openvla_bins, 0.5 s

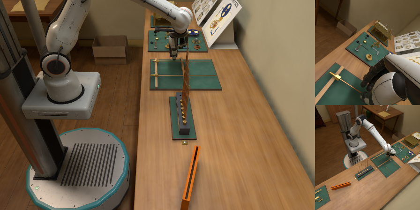R 92 -280 1338, 1 75 66, 0 -66 75, 9, tips 21 51 177, 34 81 178, 9 81 178, -14 57 94, -30 55 84. Base. Camera 743, 1 -74 -67

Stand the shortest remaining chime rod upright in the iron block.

128 129 129 129 125 128 16 128 128 128 128 128 128 128 128 128 128 128 128 128 128 128 128 128 128
